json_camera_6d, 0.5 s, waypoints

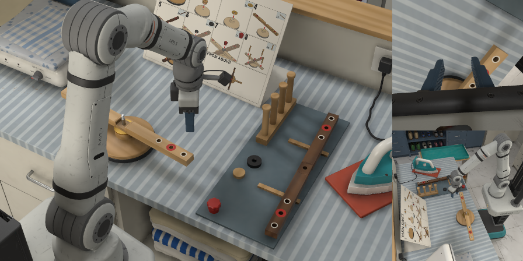R -15 -26 1643, 2 71 71, -2 71 -71, 44. Camera 1261, -2 -71 -70
{"arm": {"position": [-0.015, -0.026, 1.643], "rotation": [1.000, 0.003, -0.029, -0.022, 0.707, -0.707], "gripper": 0.044}}

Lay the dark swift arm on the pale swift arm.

{"arm": {"position": [0.139, 0.009, 1.619], "rotation": [0.844, -0.391, 0.366, 0.535, 0.586, -0.608], "gripper": 0.044}}
